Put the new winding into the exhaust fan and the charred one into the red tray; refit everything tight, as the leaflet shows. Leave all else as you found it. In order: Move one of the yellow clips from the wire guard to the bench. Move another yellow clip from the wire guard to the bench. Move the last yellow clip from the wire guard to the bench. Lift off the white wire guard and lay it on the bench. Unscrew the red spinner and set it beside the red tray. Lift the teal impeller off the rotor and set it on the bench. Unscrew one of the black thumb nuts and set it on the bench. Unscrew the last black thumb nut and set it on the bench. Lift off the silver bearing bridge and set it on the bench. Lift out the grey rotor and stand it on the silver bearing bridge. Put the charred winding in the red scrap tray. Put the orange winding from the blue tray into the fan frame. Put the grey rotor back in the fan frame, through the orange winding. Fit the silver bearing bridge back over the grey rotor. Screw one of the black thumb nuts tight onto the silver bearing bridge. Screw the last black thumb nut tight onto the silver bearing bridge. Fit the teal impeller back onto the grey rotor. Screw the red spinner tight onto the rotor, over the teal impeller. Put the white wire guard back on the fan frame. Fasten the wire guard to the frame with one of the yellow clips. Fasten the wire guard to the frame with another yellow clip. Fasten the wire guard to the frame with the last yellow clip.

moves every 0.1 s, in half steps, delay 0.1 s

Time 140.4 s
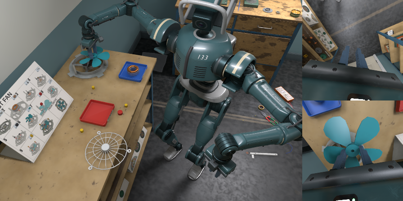C549 R412728534499600500468499405039e467680585 L556734352500600500558500418020e628688374

R561546422e480508486
R561548422
R560550424
R560552424498500499500
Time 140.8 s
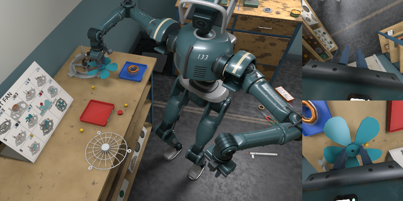C549 R424737517499600500468499405039e463681582 L556734352500600500558500418020e628688374

R554556432
R545562443
R532576461
R519584476
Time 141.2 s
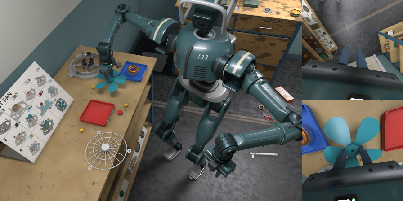C549 R435749503499600499468499405039e455685575 L556734352500600500558500418020e628688374

R508568491
R501544498
R502524501
R500514500
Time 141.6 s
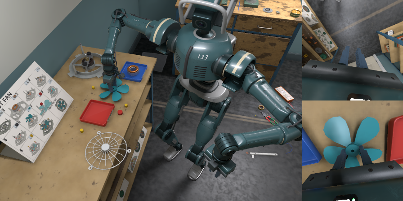C549 R438763500499600499468499405039e452688571 L556734352500600500558500418020e628688374

R500508500
hold
hold
R500502500500500500510
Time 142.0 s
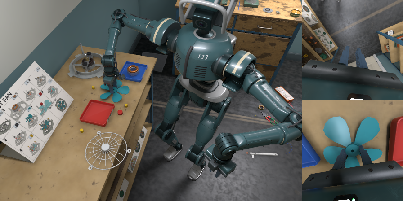C549 R438765500499600499468498405039e451688571 L556734352500600500558500418020e628688374

R500502500500500500507
hold
hold
R501496503
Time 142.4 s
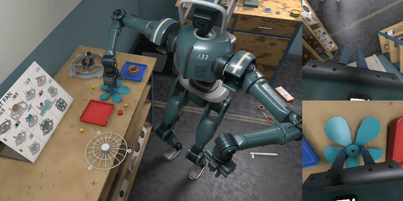C549 R438765500499600498468498405046e451688571 L556734352500600500558500418020e628688374

R501486503
R495476504500510500492
R487472511500524500500
R474470524500536500500
